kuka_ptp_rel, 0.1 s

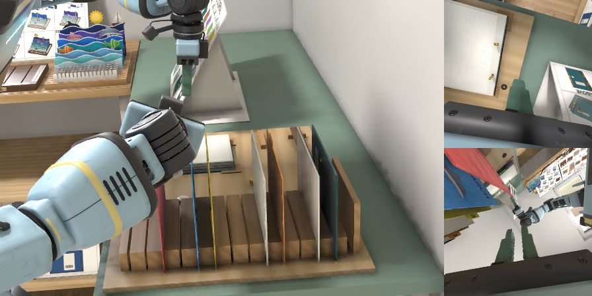R joints 60 63 -38 124 134 -47 -43, 401 -127 240, 0 98 -18, -92 7 38, 14. L joints 106 71 -83 112 88 -91 41, 435 379 118, -9 0 -100, 0 100 0, 0. Torso joints 372. Base. Camera 446 -1199 628, 4 92 -38, 100 -6 -5

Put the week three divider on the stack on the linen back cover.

R: PTP_REL {A1 1.33, A2 0.24, A3 0.12, A4 -2.40, A5 -1.46, A6 -3.73, A7 -1.87}
L: PTP_REL {A1 -0.01, A2 -0.01, A3 -0.01, A4 -0.05, A5 0.00, A6 0.01, A7 -0.04}
L: GRIP(0.3)
